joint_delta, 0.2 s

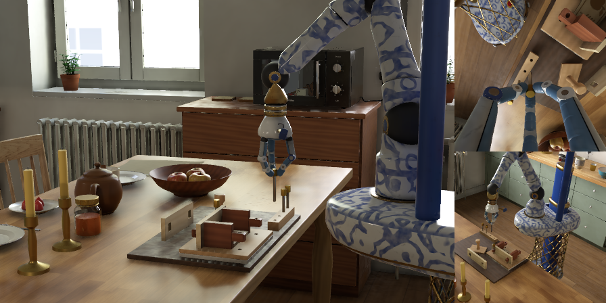R joints 48 24 60 125 -30 46 14, 420 18 167, 1 -1 -100, 95 30 1, 10, tips 0 -13 146, 12 7 146, -10 6 146. Torso joints 519. Base. Camera -652 1617 586, 60 -78 -19, -79 -61 -1

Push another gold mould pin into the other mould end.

R428498503473517527553490t500514493i481490488m518490488 B500500500
